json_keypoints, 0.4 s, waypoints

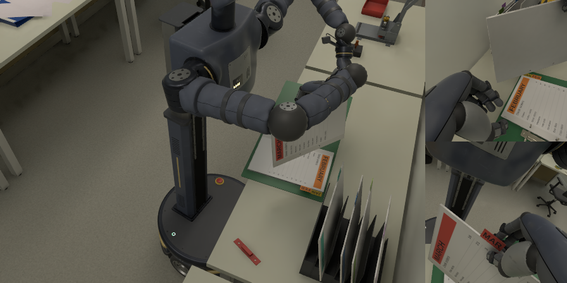R 331 65 1087, -6 -13 -99, -95 30 2, 0, tips 18 45 123, 22 59 124, 4 55 125, -12 52 120, -28 54 109. L 345 296 1004, -20 -33 -92, -87 49 1, 20, tips 15 -29 124, 21 -64 125, 3 -64 125, -13 -65 121, -27 -68 109. Base. Camera 650 -904 1990, -39 56 -73, 82 58 0
{"right": {"points": [338.7, 80.7, 1206.1, 340.9, 62.1, 1087.2, 321.8, 68.2, 1087.6], "thumb": [17.7, 44.7, 122.7], "index": [22.4, 59.0, 124.2], "middle": [3.9, 54.6, 124.7], "ring": [-12.3, 51.8, 120.4], "little": [-27.6, 54.2, 109.2]}, "left": {"points": [369.7, 336.3, 1114.6, 327.8, 306.0, 1004.4, 362.8, 286.3, 1003.8], "thumb": [14.8, -29.3, 124.2], "index": [20.9, -64.5, 125.3], "middle": [3.5, -64.4, 124.9], "ring": [-12.5, -65.0, 121.4], "little": [-27.5, -67.7, 109.0]}, "base": [0.0, 0.0, 0.000]}

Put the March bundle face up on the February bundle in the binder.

{"right": {"points": [293.9, 61.1, 1239.2, 324.9, 39.5, 1124.9, 305.4, 36.4, 1121.9], "thumb": [18.4, 72.9, 106.7], "index": [19.9, 42.8, 117.2], "middle": [4.8, 44.2, 119.2], "ring": [-11.9, 50.4, 119.9]}, "left": {"points": [336.5, 362.4, 1039.0, 291.2, 332.2, 930.2, 329.0, 319.2, 925.5], "thumb": [14.5, -29.4, 124.2], "index": [21.0, -65.1, 125.4], "middle": [3.5, -64.3, 124.9], "ring": [-12.3, -65.0, 121.7], "little": [-27.3, -68.0, 109.0]}}
